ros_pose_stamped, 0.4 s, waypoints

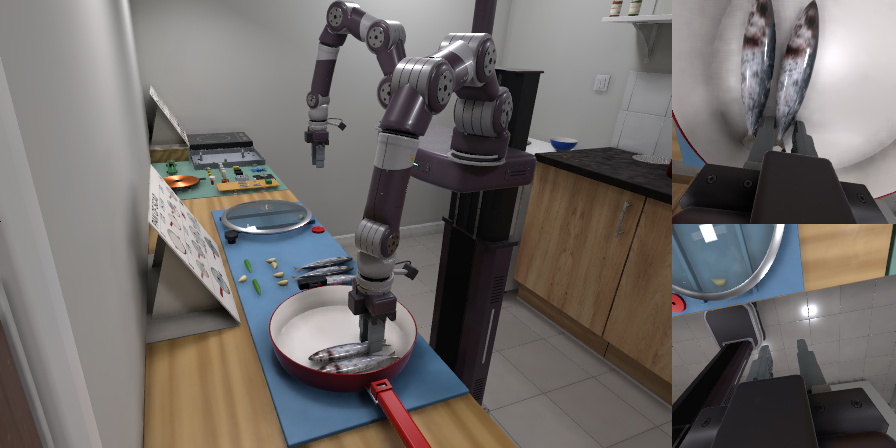R 219 -461 171, 0 0 -100, -1 -100 0, 35. L 399 364 35, 0 0 -100, 0 -100 0, 26. Base. Camera 730 982 577, -35 -85 -39, -93 37 2
right_pose: {position: {x: 0.2188, y: -0.4613, z: 0.1707}, orientation: {x: -1.000, y: 0.004, z: 0.002, w: 0.002}}
right_gripper: {position: 0.0347}
left_pose: {position: {x: 0.3986, y: 0.3641, z: 0.0354}, orientation: {x: -1.000, y: -0.001, z: 0.000, w: 0.000}}
left_gripper: {position: 0.0262}
base: {forward: 0.0000, left: 0.0000, turn_left: 0.000}

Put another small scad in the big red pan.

right_pose: {position: {x: 0.2184, y: -0.4612, z: 0.1709}, orientation: {x: -1.000, y: 0.004, z: 0.002, w: 0.003}}
left_pose: {position: {x: 0.4003, y: 0.3128, z: 0.0861}, orientation: {x: -0.975, y: 0.220, z: -0.001, w: 0.001}}
